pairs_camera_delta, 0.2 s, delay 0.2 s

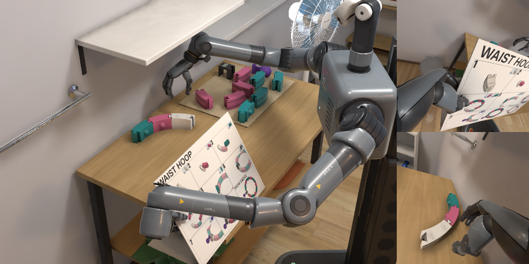R -76 -156 2128, 4 89 45, -96 16 -24, 50, tips 17 14 124, 27 80 125, 6 80 125, -16 80 121. L -50 243 1513, 68 9 73, 73 -18 -66, 0, tips 17 -40 124, 24 -52 126, 6 -54 124, -13 -54 120. Camera 1205, -2 -82 -57

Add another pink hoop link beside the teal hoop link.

R: position x=+35 y=-14 z=+23 rotation rx=+12.1 ry=-11.7 rz=-2.4 grip=+1 thumb thumb_x=+0 thumb_y=-1 thumb_z=+0 index index_x=+0 index_y=+0 index_z=+0 ring ring_x=+0 ring_y=+0 ring_z=+0 | L: position x=+0 y=+0 z=+0 rotation rx=-0.1 ry=+0.0 rz=+0.0 thumb thumb_x=+7 thumb_y=-33 thumb_z=-17 index index_x=-2 index_y=+20 index_z=-9 middle middle_x=+0 middle_y=+5 middle_z=-2 ring ring_x=+0 ring_y=+4 ring_z=-2
